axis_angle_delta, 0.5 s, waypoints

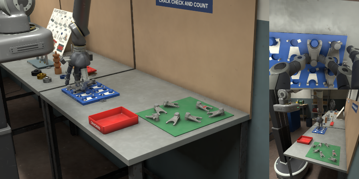R 390 314 40, -7 4 -100, -4 100 4, 18, tips 0 -22 175, 30 95 176, 0 19 178, -30 95 176. Base. Camera -252 -1370 652, 46 82 -34, 86 -50 -5

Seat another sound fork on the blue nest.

position: -0.1 0.0 -0.5; rotation: -0.01 -0.32 0.95 0.1; gripper: 2.2; thumb: 0.0 -0.3 0.0; index: 0.0 0.0 0.0; middle: 0.0 0.3 0.0; ring: 0.0 0.0 0.0
base: 0.0 0.0 0.0
